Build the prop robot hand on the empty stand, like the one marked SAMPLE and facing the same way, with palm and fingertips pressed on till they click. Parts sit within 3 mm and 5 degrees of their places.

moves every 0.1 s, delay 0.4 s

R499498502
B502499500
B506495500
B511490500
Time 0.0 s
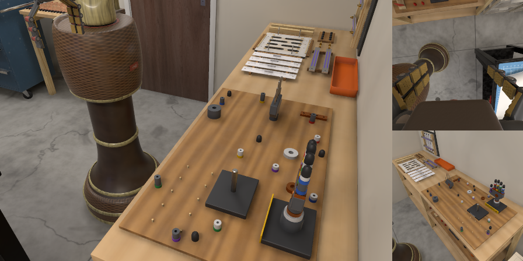C535 R398575474500600500455500411132e390450561

B517484500
B523479500
B528475500
B533471500
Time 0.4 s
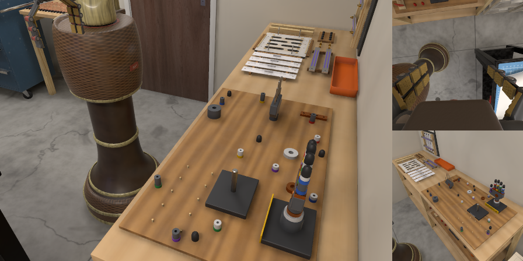C535 R398575473500600500455500411132e391450560

R500499501 B537467500
B540464500
B543462500
B545461500
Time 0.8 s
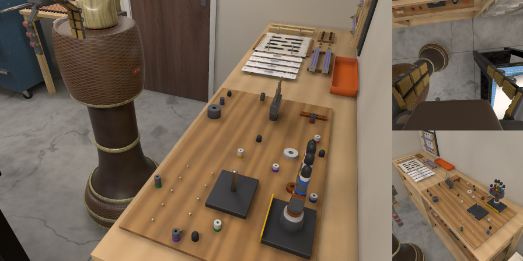C535 R403575460500600500455500411132e395450549

B546460500
B546459501
B546459501
B544461500
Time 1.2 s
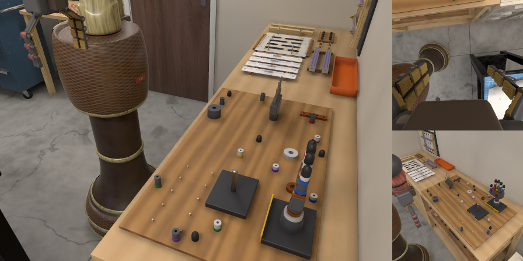C535 R412575439500600500455500411132e403450529

B542463500
B539465500
B536468500
B531472500
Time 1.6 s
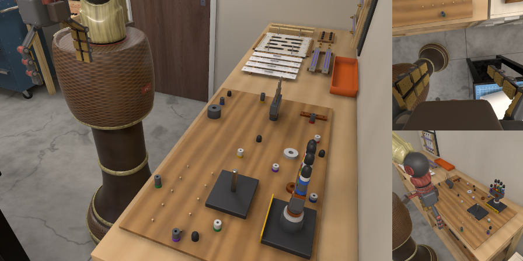C535 R422575415500600500455500411132e413450506

B526477500
B521481500
B516486500
B510491500
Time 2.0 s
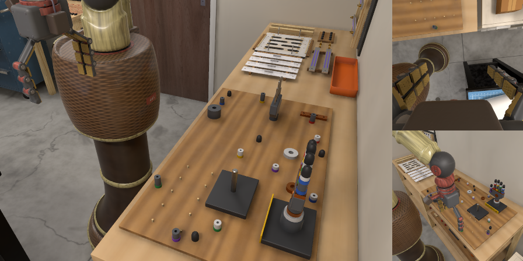C535 R429575396500600500455500411132e421450486

hold
hold
hold
hold
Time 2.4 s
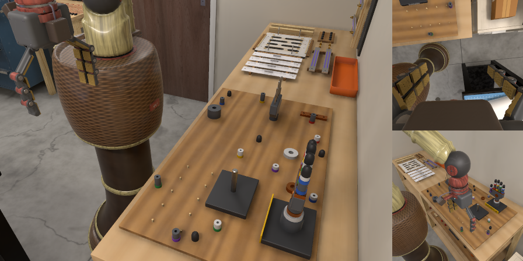C535 R433575386500600500455500411132e425449475

hold
R501498500
R504490505
R510483512500500500460
